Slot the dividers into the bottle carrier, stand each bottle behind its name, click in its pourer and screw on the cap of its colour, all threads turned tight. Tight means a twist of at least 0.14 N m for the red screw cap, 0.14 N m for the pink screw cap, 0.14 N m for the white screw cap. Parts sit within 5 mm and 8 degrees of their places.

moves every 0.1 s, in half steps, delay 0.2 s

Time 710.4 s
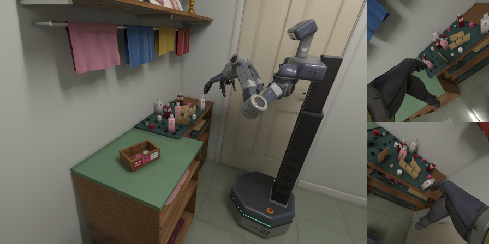C526 R590603610500600500413500548096t515488623i523606624m506606625r490540566l478539560e634599543 L550586524500600500587500451096t515512623i521394624m504394625r487393622l472396602e580576443

B527560524
B528562525
B529564526
B529565526
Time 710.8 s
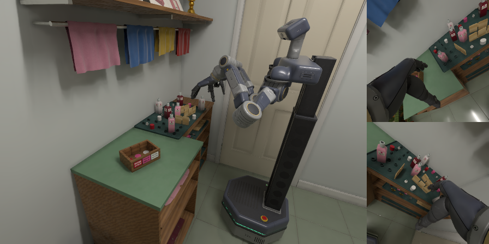C526 R562603586500600500409500542096t515488623i523606624m506606625r490540566l478539560e611599522 L529586498500600500591500458096t515512623i521394624m504394625r487393622l472396602e565576418

B529565526
B529564526
B528562526
B527560525
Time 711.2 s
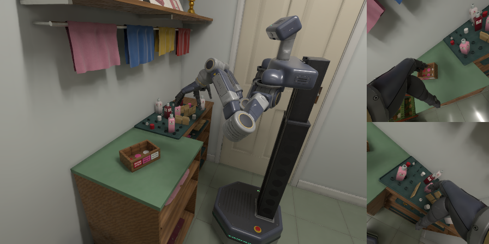C526 R533603557500600500406500534096t515488623i523606624m506606625r490540566l478539560e587599497 L507586466500600500594500465096t515512623i521394624m504394625r487393622l472396602e549576390

B526558523
B525554522
B523550520
B521546519
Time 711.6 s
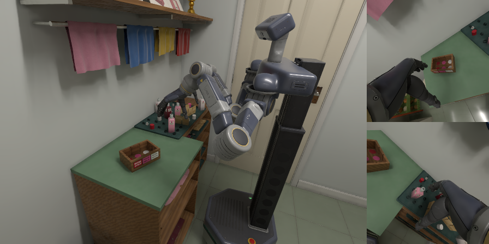C526 R506603525500600500404500527096t515488623i523606624m506606625r490540566l478539560e567599473 L487586432500600500596500473096t515512623i521394624m504394625r487393622l472396602e537576364

B518541517
B516535514
B513529512
B511523509
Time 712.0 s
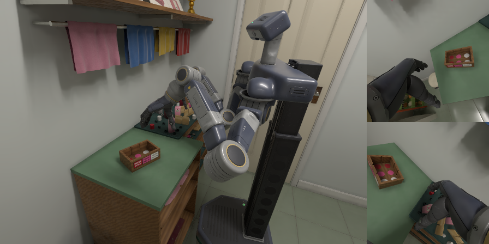C526 R490603504500600500402500522096t515488623i523606624m506606625r490540566l478539560e554599455 L477586410500600500598500478096t515512623i521394624m504394625r487393622l472396602e530576344

B508516507
B505510504
hold
hold
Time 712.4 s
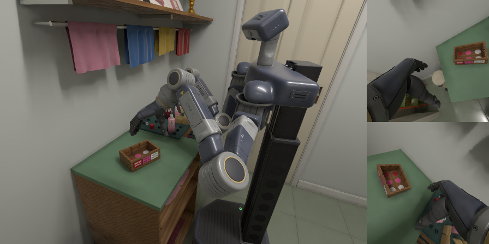C526 R484603495500600500402500519096t515488623i523606624m506606625r490540566l478539560e549599447 L473586401500600500598500480096t515512623i521394624m504394625r487393622l472396602e527576336

R505500507t500501500i500498501m500499500 L506498502
R509504520500502500500t500509501i500488501m500491500 L521508496
R513512538500504500500t500512501i500486501m500488500 L536518488
R519520562500506500500t500514501i501488500m500488500 L556526481
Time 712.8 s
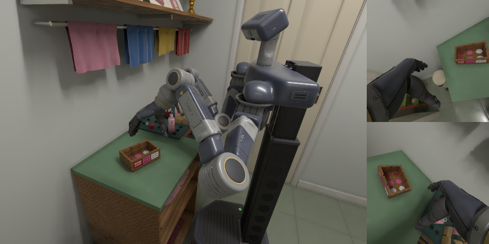C526 R485603496500600500402500520096t515488623i523604625m506606625r490540566l478539560e548599448 L473586401500600500598500480096t515512623i521394624m504394625r487393622l472396602e529577335

R529524585500510500500t500510500i501490499m500488500 L576532479
R533526596500510500500t500508500i500489500m500488500e465506534 L583536480e578546483
R535528597500510500500t500508500i500488500m500488500e461504538 L583536480e588548489
R533528596500510500500t500511500i500488500m500488500e459506544 L582538479e594554499
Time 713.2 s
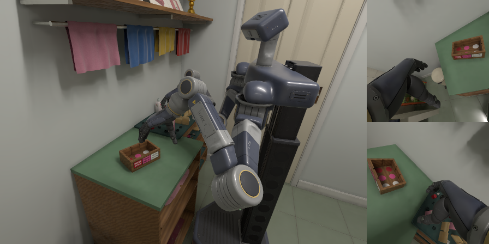C526 R489608511501600500403501525068t515504624i524587625m506589625r490540566l478539560e542601454 L487593396500600500598500481096t515512623i521394624m504394625r487393622l472396602e543586332

R531528595500512500500t500511500i500488500m500488500e459508551 L577536478
R530528596500512500500t500510500i500489500m500488500e458506556 L562528483
R532528598502510501500t500510500i500495500m500495500e461504561 L544520490
R532528598502510501500t500510500i500497500m500495500e463504565 L524510496
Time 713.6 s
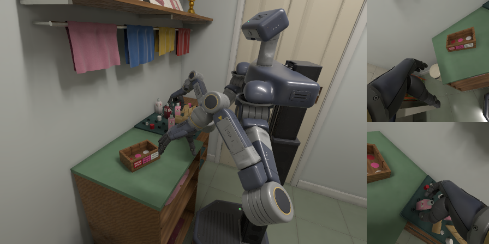C526 R496614532501600500406501533041t515516624i524571625m506574625r490540566l478539560e532602465 L503601391499600500598501481096t515512623i521394624m504394625r487393622l472396602e563598333

R533528596500510500500t500505499i499496499m500496499r500500499l501500499e466504570
R531528595500510500500t502521494i498487497m500486496r500500497l501500497e469504573
R531528595502510501500t500505499i500498499m500497499r500500499l500500499e474502574
R533528596502510501500t502519494i499492498m500492497r500500499l500500499
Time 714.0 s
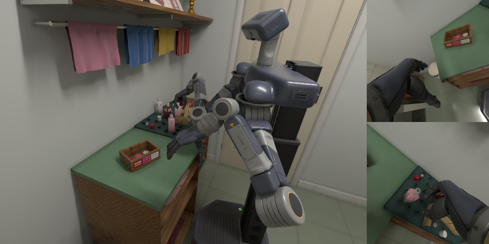C526 R503621555501600500409501541018t516530623i523563624m506564624r490540565l479539559e524603481 L507603391500600500598500480096t515512623i521394624m504394625r487393622l472396602e567601335

R533526596500512500500t499491503i501507502m500506502r500500502l500500501 L503498500
R531528595500512500500
R531528595502510501500r500500501e492496576
R531528595502510501500e497492577
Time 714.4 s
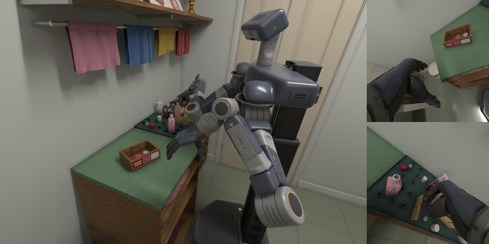C526 R509627574501600499412501548010t516536622i523562624m506562624r490540565l479539559e521603499 L507603390500600500598500481096t515512623i521394624m504394625r487393622l472396602e567601335

R531528595500510500500e502494577
R533528593502510501500e508496576
R533528593502512501500e512496574
R531528592502512501500e518494573
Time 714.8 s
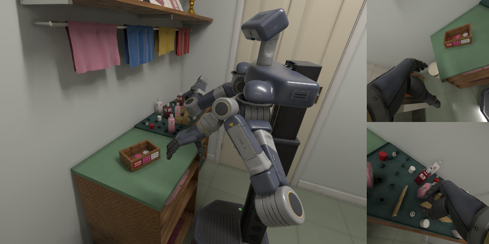C526 R515633595500600499416501554023t515528624i523566625m506566625r490540566l479539559e521602516 L507603390500600500598500481096t515512623i521394624m504394625r487393622l472396602e567601335

R529528588503510500500e522492569
R523526570503508500500
R515522545
R508510522
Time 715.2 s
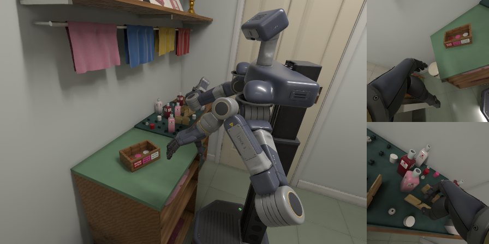C526 R522641616500600499421500561023t515528624i523566625m506566625r490540566l479539559e525600531 L508603391500600500598500481096t515512623i521394624m504394625r487393622l472396602e567601335

R503502505500502500500
hold
hold
R501498498
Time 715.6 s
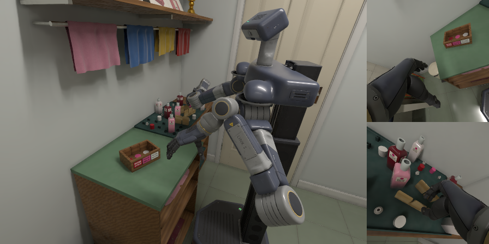C526 R523642619500600499421500562023t515528624i523566625m506566625r490540566l479539559e526600534 L507603391500600500598500481096t515512623i521394624m504394625r487393622l472396602e567601335

hold
R501498498
L504498498
hold
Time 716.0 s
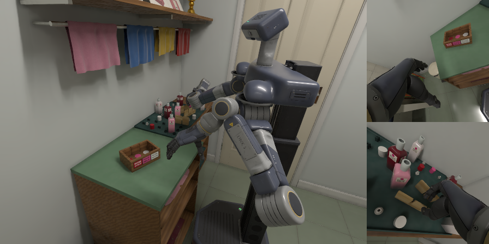C526 R523642619500600499421500562023t515528624i523566625m506566625r490540566l479539559e526600534 L507603391500600500598500481096t515512623i521394624m504394625r487393622l472396602e567601335

R501498498
hold
hold
R501518498
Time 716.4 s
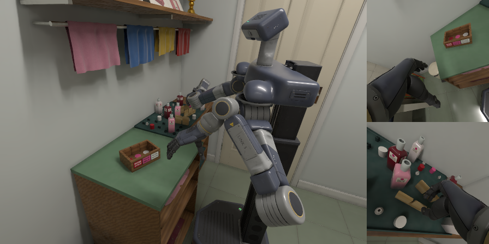C526 R523642619500600499421500562023t515528624i523566625m506566625r490540566l479539559e526600533 L508603390500600500598500481096t515512623i521394624m504394625r487393622l472396602e568601335

R501538498
R501546498
R502540501503498500500
R502524501
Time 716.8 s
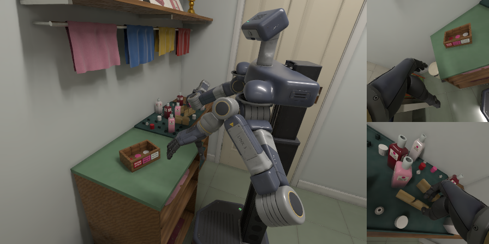C526 R523647619500600499421500562023t515528624i523566625m506566625r490540566l479539559e528603532 L508603390500600500598500481096t515512623i521394624m504394625r487393622l472396602e568601335

R501508498500500500500
hold
hold
Rt500505500i500496500m500496500
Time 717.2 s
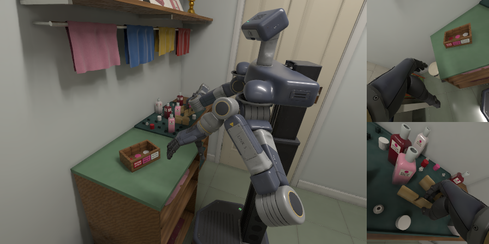C526 R523652619500600500421500561023t515528624i523566625m506566625r490540566l479539559e528605532 L508603390500600500598500481096t515512623i521394624m504394625r487393622l472396602e568601335

Rt500506500i500495500
Rt500506500i500494500m500496500
Rt500505500i500494500m500496500
Rt500504500i500494500m500496500
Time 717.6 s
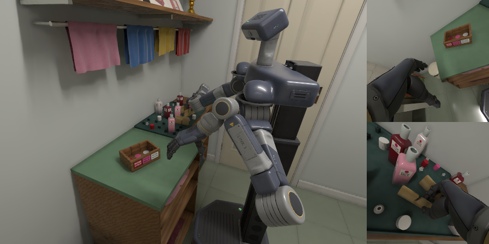C526 R523652619500600500421500561015t515532624i523562626m506563625r490540566l479539559e528605532 L508603390500600500598500481096t515512623i521394624m504394625r487393622l472396602e568601335

Rt500505500i500494500m500495500
Rt500505500i500494500m500495500
Rt500501500i500497500m500495500
Rt500500499i500499499m500495500
